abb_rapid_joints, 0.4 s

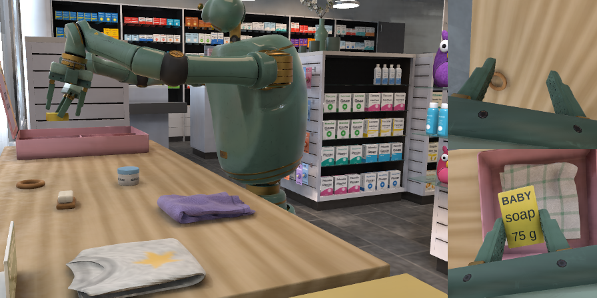R joints 97 50 -76 89 96 -88 59, 670 -299 147, 50 6 -87, 11 -99 0, 44. L joints 101 5 -61 52 103 -120 -9, 687 63 186, 25 -6 -97, -97 2 -25, 70. Torso joints 222. Base. Camera 800 1402 267, -41 -90 -15, -91 42 1
T_ROB_R: MoveAbsJ [97.4,50.2,-76.1,89.1,95.8,-87.6,58.8], vmax, fine, tool0;
T_ROB_R: g_MoveTo 44.2;
T_ROB_L: MoveAbsJ [100.6,4.9,-61.3,52.3,103.3,-120.1,-9.1], vmax, fine, tool0;
T_ROB_L: g_MoveTo 69.7;
Set_torso [222.2];
Set_base [0.0,0.0,0.0];

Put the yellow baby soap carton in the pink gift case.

T_ROB_R: MoveAbsJ [95.8,60.3,-73.8,90.1,97.6,-86.8,54.2], vmax, fine, tool0;
T_ROB_R: g_MoveTo 30.1;
